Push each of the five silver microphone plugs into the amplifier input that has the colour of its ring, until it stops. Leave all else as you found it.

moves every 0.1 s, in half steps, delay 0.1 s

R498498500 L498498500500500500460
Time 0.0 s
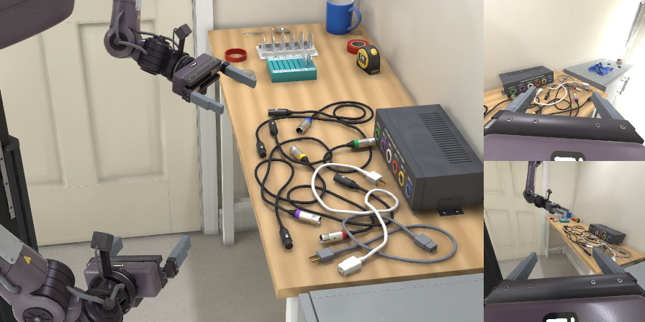C534 R465706503528515595594478475110e391629452 L499701614583516446445505417110e445620675

L514502505500496506460
L537510514501488514460
L567518525503478524500
L592524534504470532460e580464492
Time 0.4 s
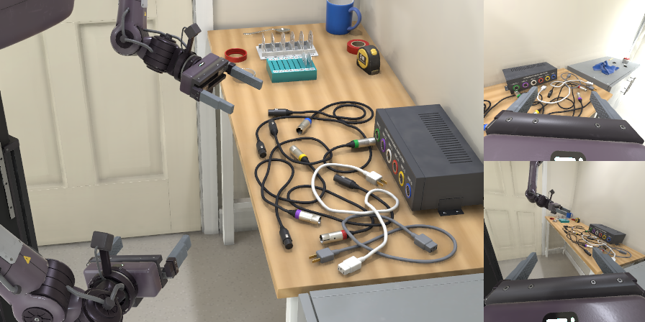C534 R465706503528515595594478475110e391629452 L505703616584523451450501414097e447619675

R498500500 L604528539504464534460e609458479
L610526543504458532460e604458471
L610524545505454528500
L608524545507450524500
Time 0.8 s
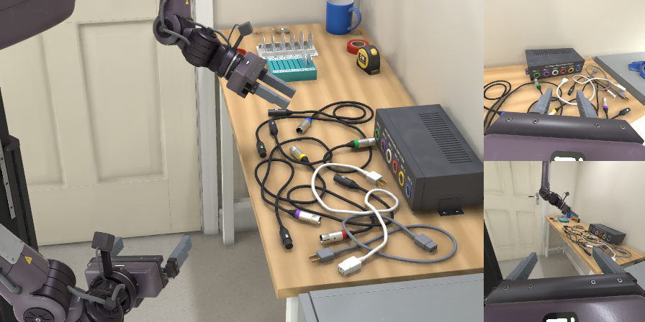C534 R465706503528515595594478475110e391630452 L530710625586545477477494403040e467611671

L604522545507450518500
L600516543507450512500
L582514536506458508500
L559510527504470506500
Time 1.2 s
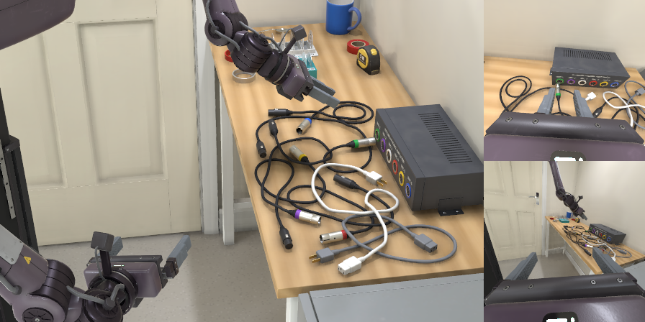C534 R465706503528515595594478475110e391629452 L553714634582556511515498401036e471612668

L531506516502482504500
L510500504
hold
hold
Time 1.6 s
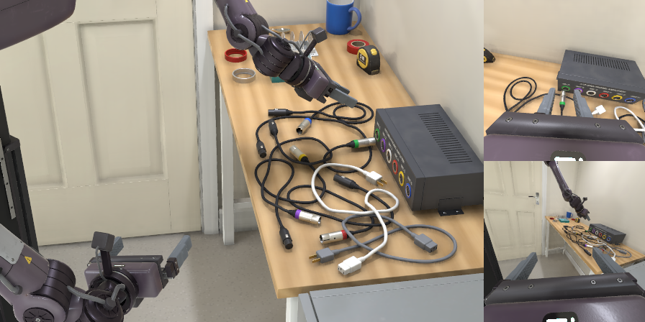C534 R465706503528515595594478475110e391629452 L560716637579557521526500403036e469619667

hold
hold
L496496498
hold
L496496500
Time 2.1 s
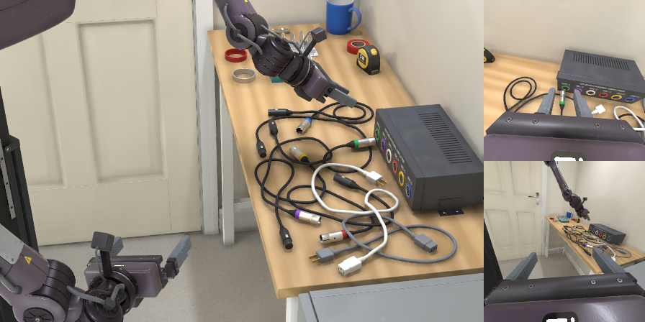C534 R465706503528515595594478475110e391629452 L560716637579557521526500403036e470619667

hold
L496496500
hold
R496504500 L496502500
R496518500e502520502 L498516500e496528498
R498534500e502538502 L498534500e496544498
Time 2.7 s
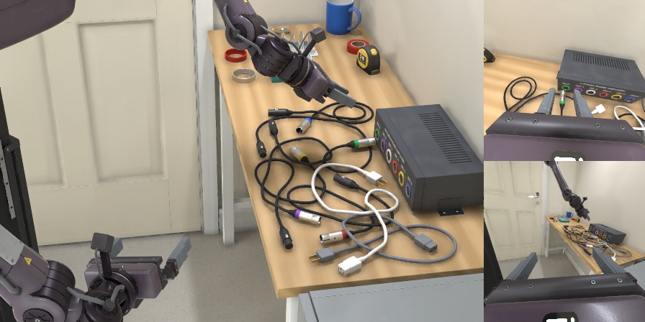C534 R465707503528515595594478475110e391630452 L559717637579557521526500403036e469619667

R498544500e504548504 L496546500e498552498
R498546500e504548506 L498544500e498552496
R498540500e502542504 L498538500e500546498
R498534500e502538502 L496534500e500540498
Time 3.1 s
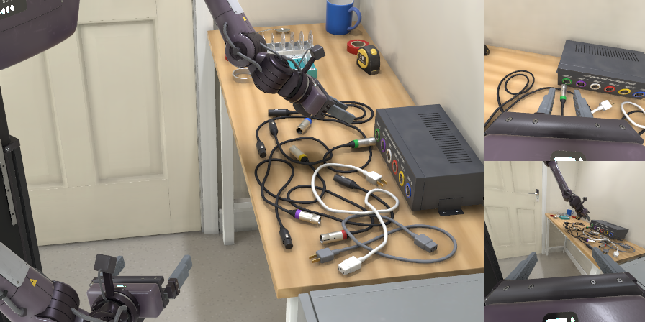C534 R465717503528515595594478475110e391639453 L560727637579557521526500403036e469630667

R496528500e502534498 L496528500e502534500
R496516500e498522494 L498512500e504518502
Le504506502
hold
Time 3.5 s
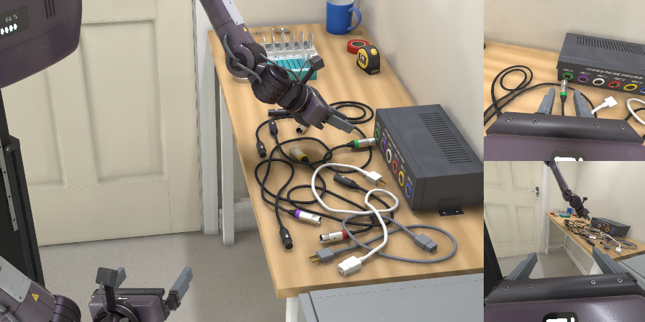C534 R465723503528515595594478475110e390646452 L560732637579557521526500403036e469636667

L496498500
hold
L498500500500500500491
L514512505
L530526509500500498500
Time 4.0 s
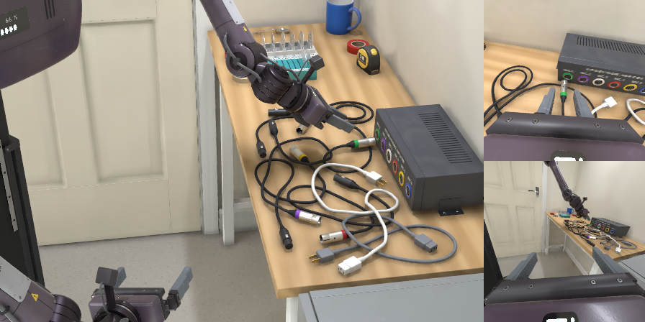C534 R465722503528515595594478475110e390646451 L559732637579557521526500403036e469636667

R498498500 L538538510
L536544508
L522542503
L506536500
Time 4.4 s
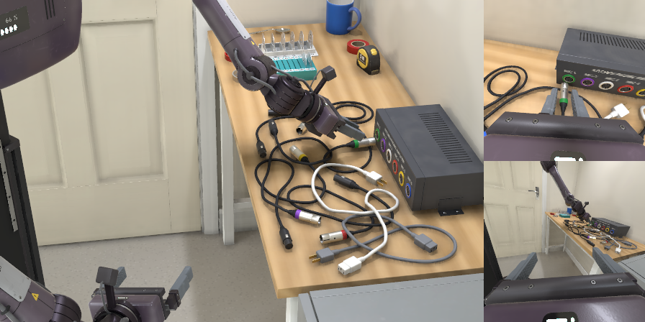C534 R465722503528515595594478475110e390646451 L568740639580557521526500403027e468647662

L498520500
hold
hold
L496498500500500500473
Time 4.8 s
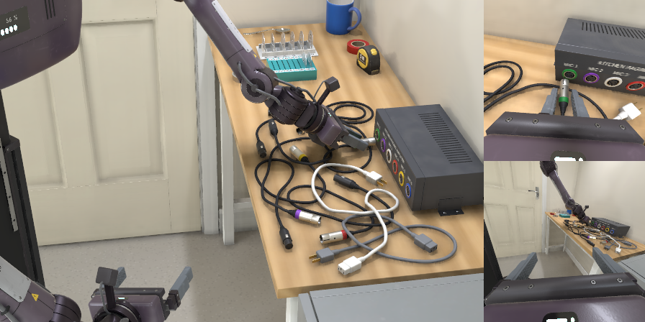C534 R465722503528515595594478475110e390646451 L569746639580557521526500403027e468652659

hold
hold
hold
hold
hold
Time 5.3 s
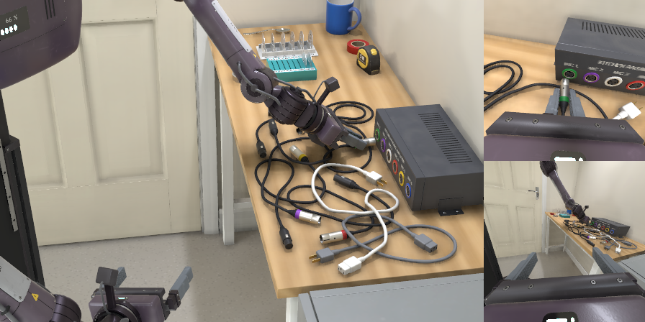C534 R465722503528515595594478475110e390646451 L569746639579557521526500403017e468652659

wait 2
L490490498510504502500
L480484495522508503500
L482480495530510505500
L486480495534510508500
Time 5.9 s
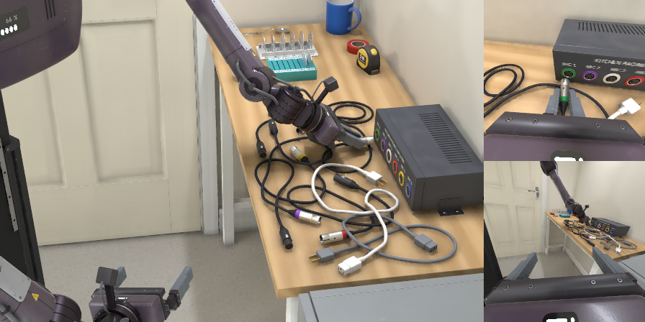C534 R465722503528515595594478475110e390646451 L567744639579556523523508403017e468650660

L494482496528510507500
L496488498520506505500
L496492500510502502500
L496494498502502500500
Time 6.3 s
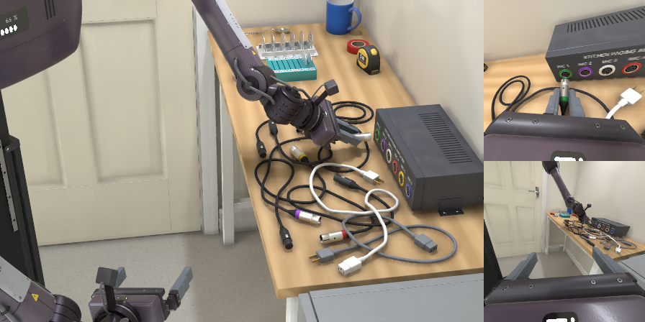C534 R465722503528515595594478475110e390646451 L565741638578555530515529406017e471648660

hold
L498498500
L500498500
L508498500
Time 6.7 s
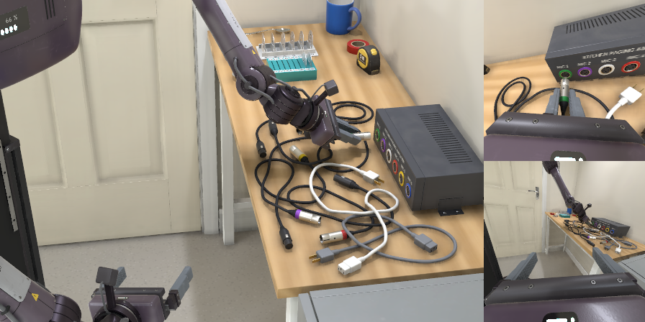C534 R465722503528515595594478475110e390646451 L565741638578555529514530406017e471647660

L518496503
L518496503502500500500
L514496503
L510496502
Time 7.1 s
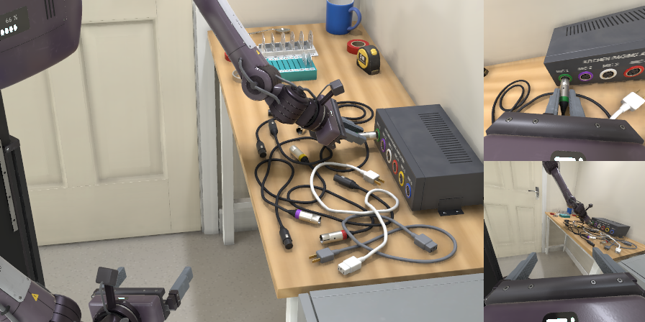C534 R465722503528515595594478475110e390646451 L569741638578555530514531406017e472648659

L508496502
hold
hold
hold
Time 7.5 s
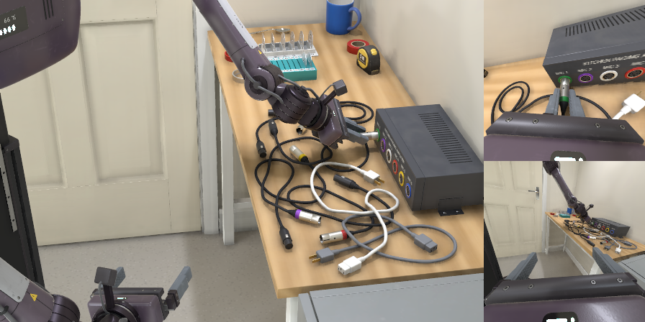C534 R465722503528515595594478475110e390646451 L570741639578555530514531406017e472649658

L504496502498498502500
L500494500498498504500
hold
L500496500500498502500
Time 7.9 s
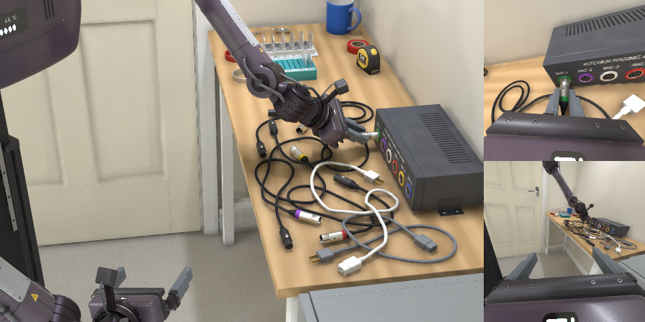C534 R465722503528515595594478475110e390646451 L569741638576557530514531406017e472648659

L500496500
L502496500
hold
L502496502
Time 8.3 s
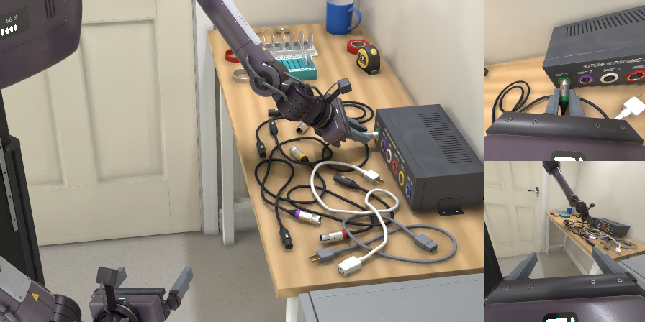C534 R465722503528515595594478475110e390646451 L570740639576558531515531406017e472648659

hold
hold
L510498502
L520498503
L522498505500502500500
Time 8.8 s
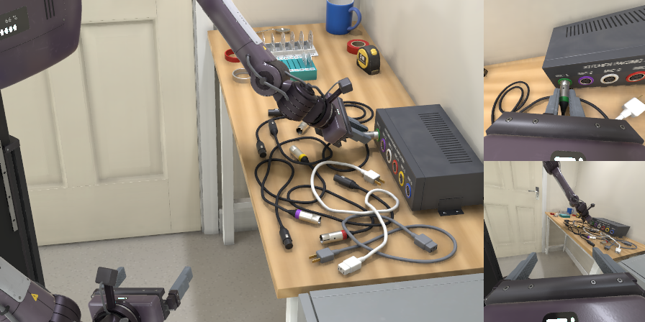C534 R465722503528515595594478475110e390646451 L571740639576558531515531406017e473649658

L526498505
hold
L520498505
R502500502 L506496502
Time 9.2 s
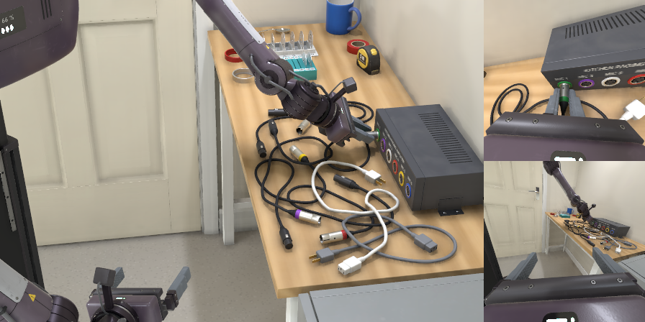C534 R464722503528515595594478475110e390646452 L573740639575559530514531406017e473650657

L496496500
L494496500
hold
hold
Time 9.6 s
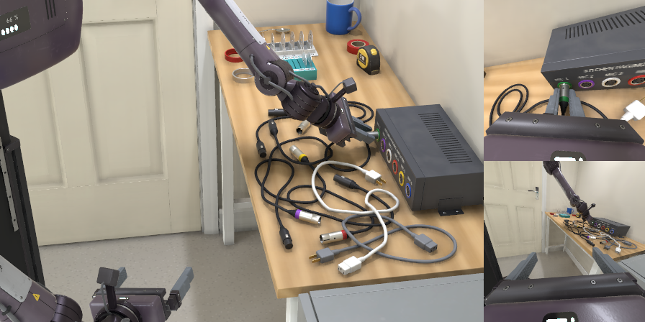C534 R465723503528515595594478475110e390646452 L573741639576558530514531406017e473649658

hold
L496496500500500500510
R498498500 L498496500500500500508
hold
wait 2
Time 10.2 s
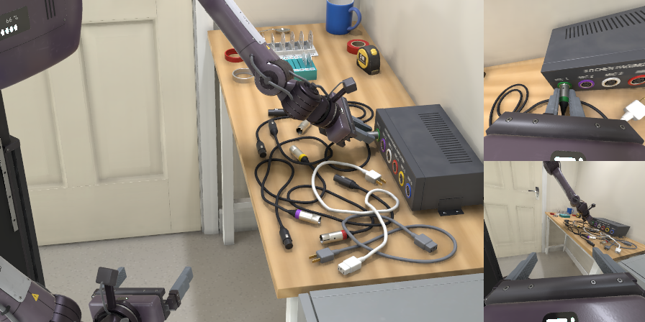C534 R465722503528515595594478475110e390646451 L573741639576558530514531406017e473649658

hold
R496498500
hold
hold
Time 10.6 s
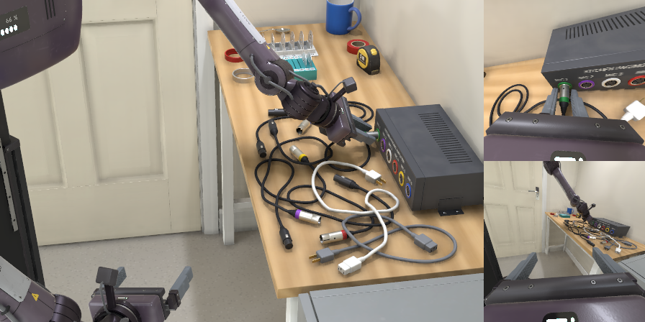C534 R465722503528515595594478475110e390646451 L573740639576558530514531406025e473649658

R498500500
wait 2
L496498500
L486488495
L470470491
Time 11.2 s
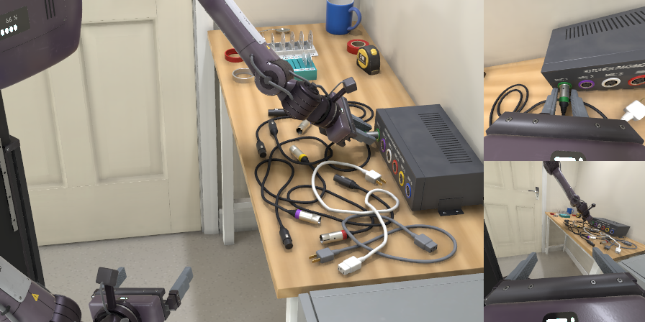C534 R465723503528515595594478475110e390646451 L573740639576558530514531406025e473649658

L461462488492492504511
L457468488477480513500e483474525
L461476488469470521500
L464480490467464522500
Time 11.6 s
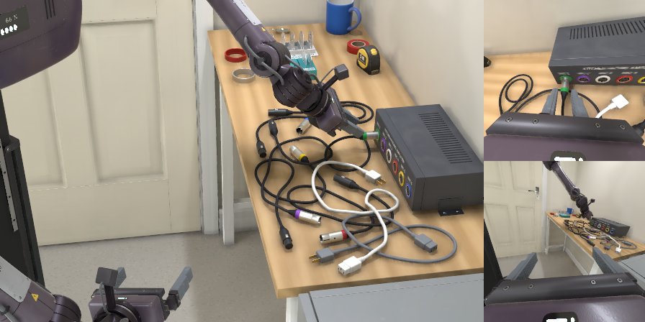C534 R465722503528515595594478475110e390646451 L565734636569566530521521405025e471642663

L466482492469462523500
L468484494471460523500
L470488493473458525500
L472496493475456525500
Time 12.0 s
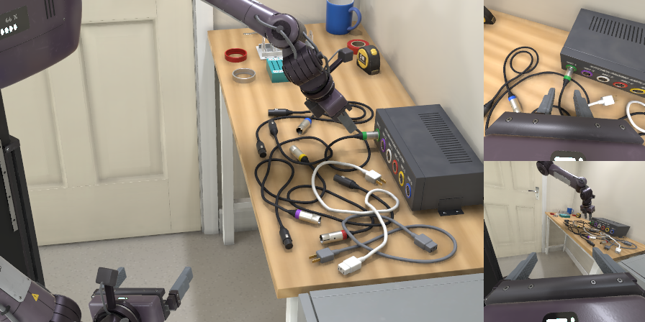C534 R465722503528515595594478475110e390646452 L558730635547583530546505412036e463651662

L476500493479456525500
L478500491483454525500
L481500489485454525500e540560378
L481500487487454525500e540548370
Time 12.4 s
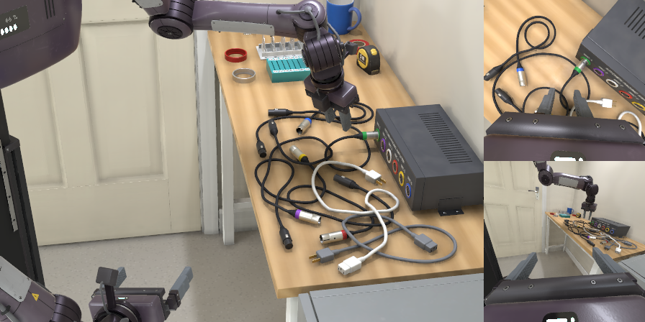C534 R465723503528515595594478475110e390646452 L554730634521594528573504432036e464668644

L477502485491454526500e540528380
L477502485495454528500e537510406
L477500485497454528500e537494438
L477498487501452528500e540484462
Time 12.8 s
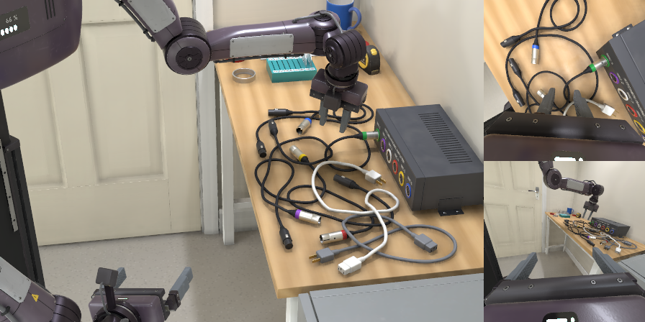C534 R465723503528515595594478475110e390646451 L550730632493597524590517461036e471675620

L477498489505454528500e541478478
L477500489509456526500
L477500489511456527500
L477504489513456529500
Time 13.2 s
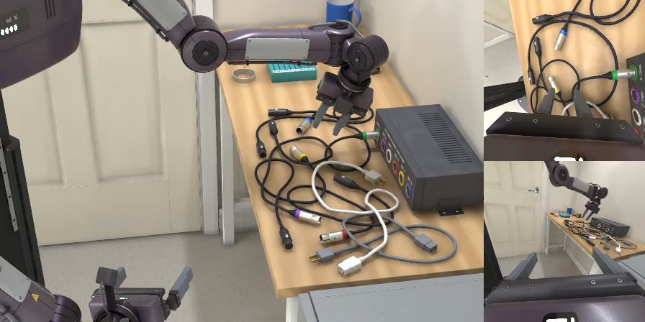C534 R465723503528515595594478475110e390646451 L545731629465591520593537495036e479671614

L477504489517460527500
L476504491519462527500
L480504491517468523500
L484500495513478515500
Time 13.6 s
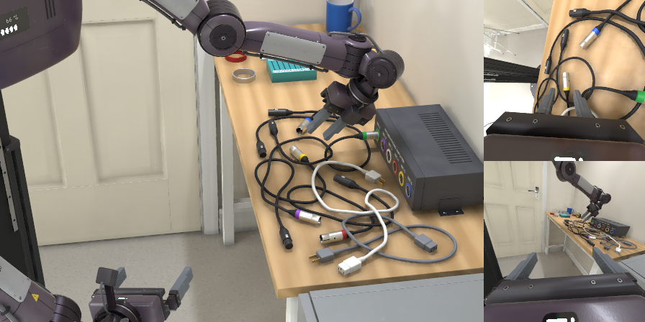C534 R465723503528515595594478475110e390646451 L541732627440578516579555528036e489663615

L488498497508488508500
hold
hold
hold
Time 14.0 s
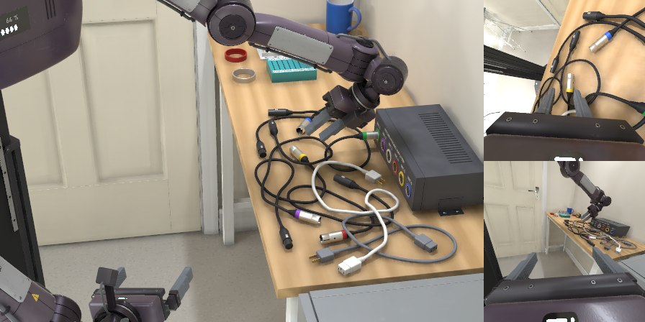C534 R465723503528515595594478475110e390646451 L540733627434574515573557537036e494657615

L494498498500500500500
L492500500500500500485
L488512503
L480526507
L473536511500498500500
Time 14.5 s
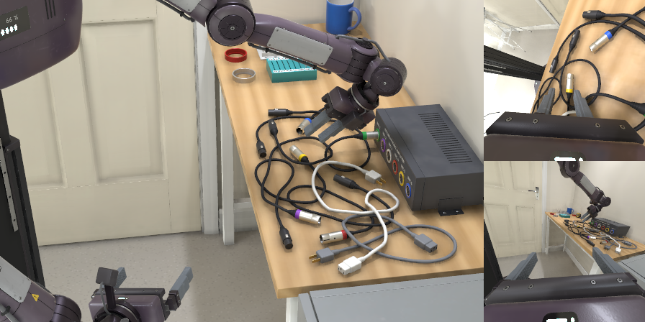C534 R465723503528515595594478475110e390646451 L539734627434574515573557537031e493657616

L473538511
L478530507498500498500
L482522501
L486518495
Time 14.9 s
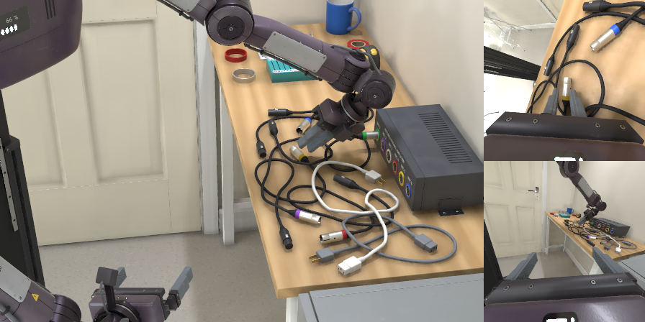C534 R465723503528515595594478475110e390646451 L535743630434574514573558537021e493658617

L490512496
L492504498
L494500500
hold
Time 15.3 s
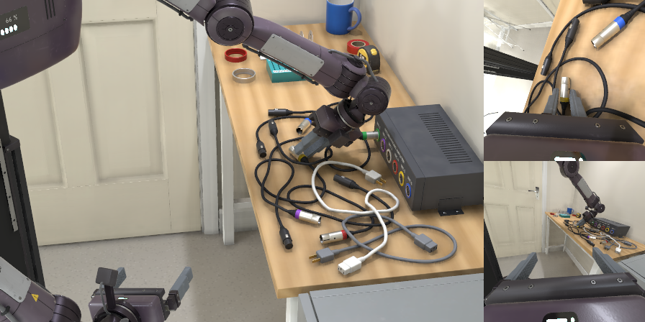C534 R465723503528515595594478475110e390646451 L533746629434574514573557537021e493658616

hold
L494500500500500500494
hold
hold
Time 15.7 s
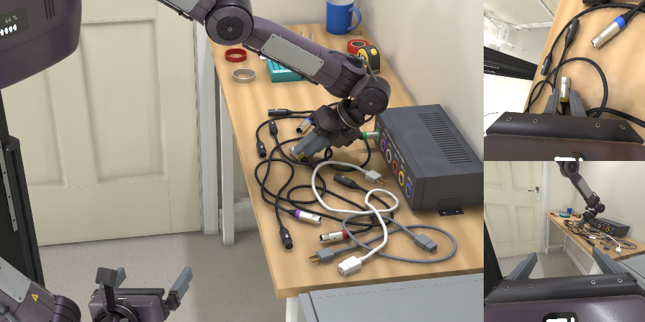C534 R465723503528515595594478475110e390646451 L533746629434574514573558537021e493657616

hold
hold
hold
hold
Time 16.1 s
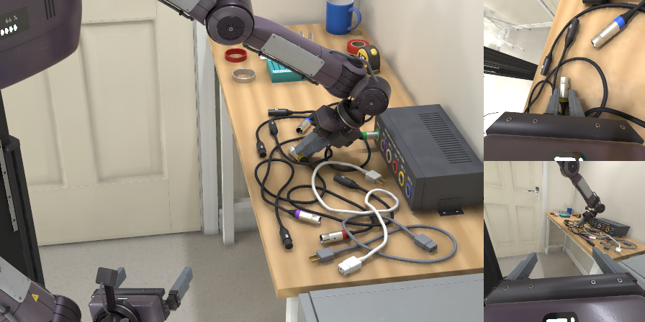C534 R465723503528515595594478475110e390646451 L533746629434574514573558537017e493657616

hold
L494498494505500488500
L494496496511500477500
L490496504515500473500e422572494
L490496502518500469500
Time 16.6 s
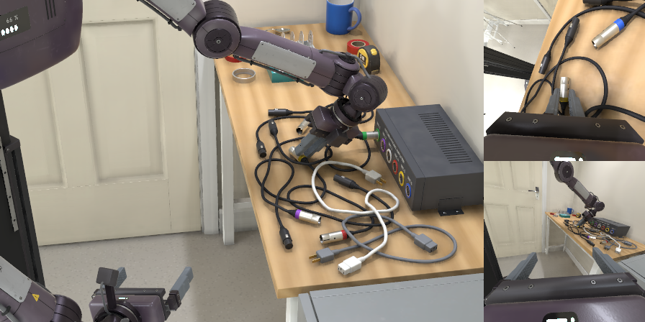C534 R465723503528515595594478475110e390646451 L533746629443580518579547540017e487665617

L490498498513498475500
L492504500
L496508500
L494512500500500500500
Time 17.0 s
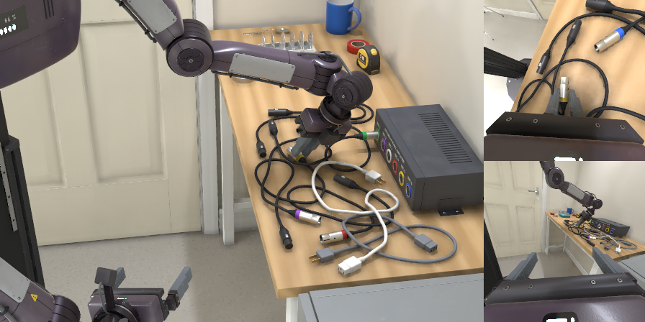C534 R465722503528515595594478475110e390645452 L532746628454586524584533543017e474674616

L494516500
L492518500500500500497
L492518500
L492520500
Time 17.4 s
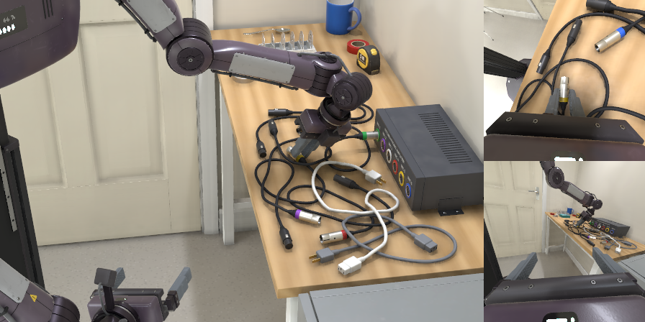C534 R465723503528515595594478475110e390646452 L532746628454586524584532544018e474674616

L496512502498500500490
L498506502
L498504502
hold
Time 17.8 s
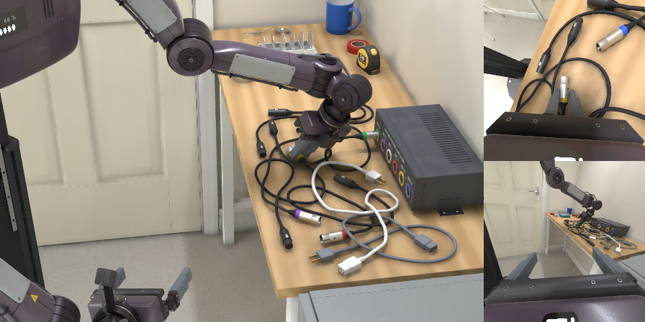C534 R465723503528515595594478475110e390646452 L531747628454585524584533544017e474674616

hold
L487484517
L476466537
L469466563498504494500
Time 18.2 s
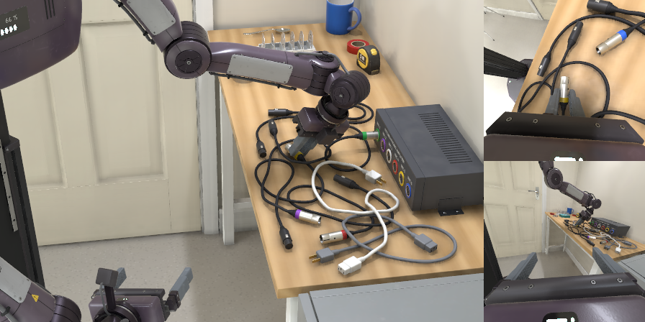C534 R465723503528515595594478475110e390646452 L530745631454586524584533543017e472675616

L470474575497510486500
L497482554495518472500
L529484525494524460500
L542486510496528456500
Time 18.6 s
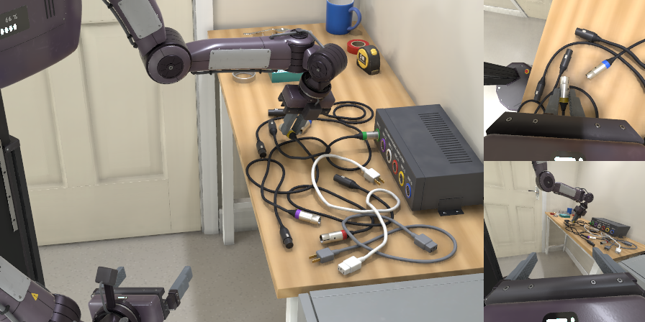C534 R465722503528515595594478475110e390645451 L528740643472593525592519533017e461680619

L546484508498530456500
L546482510500530456500
L544482510500530454500
L542484502500530456500
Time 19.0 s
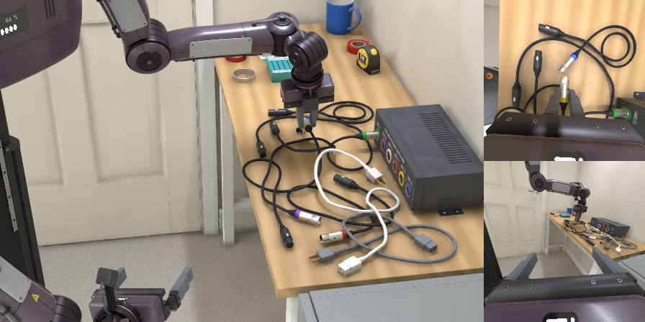C534 R465723503528515595594478475110e390646452 L539737645510596526599487511017e451680630

L541484490500534458500
L539486472500540462500
L536488456500544466500
L531490443499546470500
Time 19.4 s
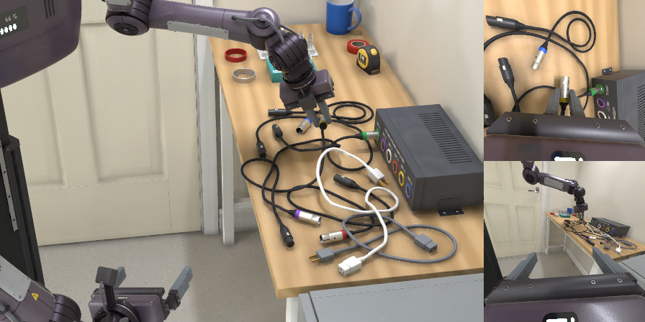C534 R465722503528515595594478475110e390646452 L548734641544588519590459484017e441669652

L527492435501546470500
L529492433504546468500e503478522
L527492435506544468500
L527492433506544468500
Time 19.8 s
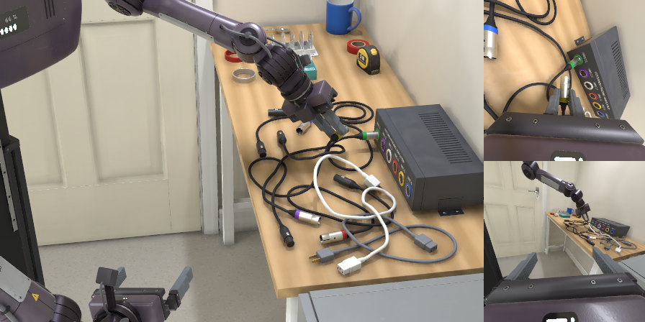C534 R465723503528515595594478475110e390646452 L554733627566576500567442455017e440661660

L527494431505544470500
L524498427503546480500
L518502421498550492500
L514504423494554500500
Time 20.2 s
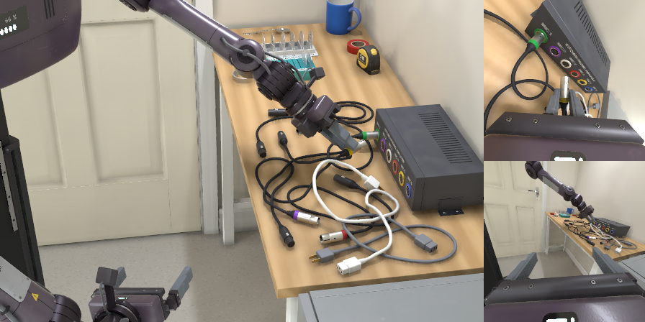C534 R465722503528515595594478475110e390646452 L560733610574563477537434435017e445659661

L509506428490552506500
L511512438488544505500
L516518453488536501500
L523524475494522500500
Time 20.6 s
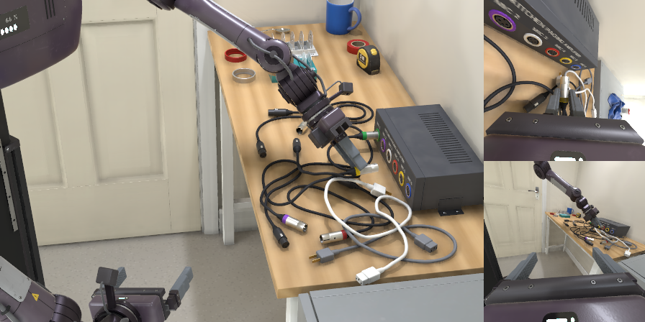C534 R465723503528515595594478475110e390646452 L563736595558562447513429431017e458658659

L524526495
L514516503
hold
hold
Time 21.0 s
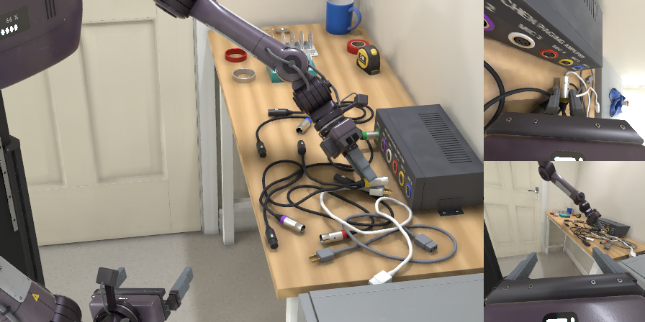C534 R465723503528515595594478475110e390646451 L568740594555561443509428431017e466660653

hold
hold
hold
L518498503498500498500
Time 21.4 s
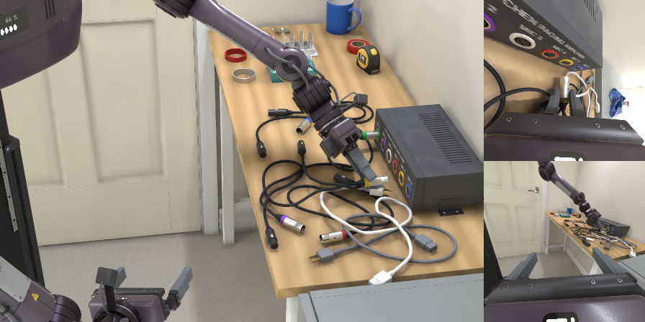C534 R465722503528515595594478475110e390646451 L568740594555561443509428431017e466660653

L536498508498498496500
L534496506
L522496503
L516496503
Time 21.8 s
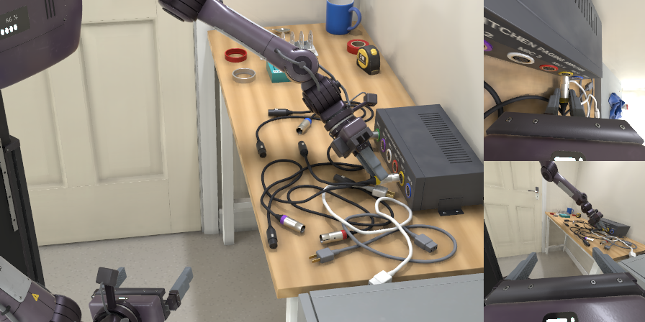C534 R465723503528515595594478475110e390646451 L574740595556560443508427432017e470660650

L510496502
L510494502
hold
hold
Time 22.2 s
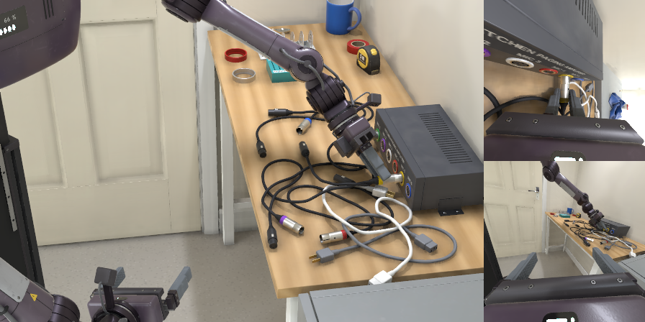C534 R465722503528515595594478475110e390646451 L575741595555561443509427432017e472660648

hold
L502496500
L494496500
L498496498
